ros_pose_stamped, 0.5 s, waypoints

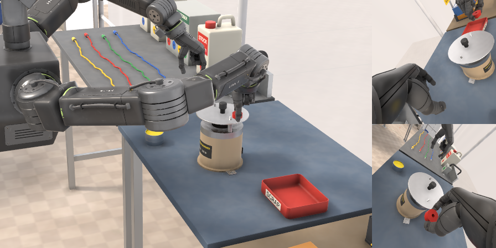R 572 -208 193, 1 0 -100, 37 93 0, 12, tips 13 21 104, 13 54 105, 6 37 53, -8 36 47, -18 35 43. L 562 79 218, 0 0 -100, -87 49 0, 25, tips 12 -13 104, 13 -66 105, 5 -36 63, -8 -34 55, -18 -33 50. Base. Camera -124 -1529 836, 35 84 -41, 93 -37 2
right_pose: {position: {x: 0.5716, y: -0.2079, z: 0.1931}, orientation: {x: 0.191, y: 0.982, z: 0.000, w: 0.003}}
right_gripper: {position: 0.0115}
right_thumb: {thumb_x: 0.0129, thumb_y: 0.0215, thumb_z: 0.1039}
right_index: {index_x: 0.0129, index_y: 0.0539, index_z: 0.1048}
right_middle: {middle_x: 0.0057, middle_y: 0.0374, middle_z: 0.0530}
right_ring: {ring_x: -0.0080, ring_y: 0.0355, ring_z: 0.0469}
right_little: {little_x: -0.0183, little_y: 0.0352, little_z: 0.0430}
left_pose: {position: {x: 0.5625, y: 0.0791, z: 0.2180}, orientation: {x: -0.503, y: 0.864, z: 0.001, w: 0.000}}
left_gripper: {position: 0.0252}
left_thumb: {thumb_x: 0.0123, thumb_y: -0.0132, thumb_z: 0.1042}
left_index: {index_x: 0.0126, index_y: -0.0655, index_z: 0.1051}
left_middle: {middle_x: 0.0053, middle_y: -0.0365, middle_z: 0.0626}
left_ring: {ring_x: -0.0080, ring_y: -0.0343, ring_z: 0.0550}
left_little: {little_x: -0.0175, little_y: -0.0326, little_z: 0.0497}
base: {forward: 0.0000, left: 0.0000, turn_left: 0.000}

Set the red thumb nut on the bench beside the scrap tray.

right_pose: {position: {x: 0.5652, y: -0.2472, z: 0.1516}, orientation: {x: 0.395, y: 0.919, z: -0.001, w: 0.001}}
right_gripper: {position: 0.0000}
right_thumb: {thumb_x: 0.0138, thumb_y: 0.0336, thumb_z: 0.1008}
right_index: {index_x: 0.0153, index_y: 0.0390, index_z: 0.0997}
right_middle: {middle_x: 0.0057, middle_y: 0.0369, middle_z: 0.0533}
right_ring: {ring_x: -0.0081, ring_y: 0.0352, ring_z: 0.0471}
right_little: {little_x: -0.0181, little_y: 0.0353, little_z: 0.0431}
left_pose: {position: {x: 0.5626, y: 0.0741, z: 0.2180}, orientation: {x: -0.503, y: 0.864, z: 0.002, w: 0.001}}
left_gripper: {position: 0.0249}
left_thumb: {thumb_x: 0.0120, thumb_y: -0.0133, thumb_z: 0.1042}
left_index: {index_x: 0.0124, index_y: -0.0652, index_z: 0.1053}
left_middle: {middle_x: 0.0054, middle_y: -0.0365, middle_z: 0.0628}
left_ring: {ring_x: -0.0080, ring_y: -0.0344, ring_z: 0.0549}
left_little: {little_x: -0.0173, little_y: -0.0326, little_z: 0.0497}
base: {forward: -0.0001, left: 0.0001, turn_left: 0.000}
